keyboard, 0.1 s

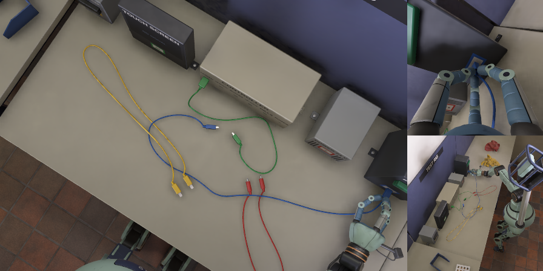R 515 1131 -61, 53 9 84, -7 100 -6, 7, tips 0 -8 145, 12 7 145, -12 6 145. Base. Camera 1184, 0 99 11, 100 0 0

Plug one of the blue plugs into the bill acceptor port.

> z8 thumb 0 -2 0 index 1 1 0 middle -1 1 0
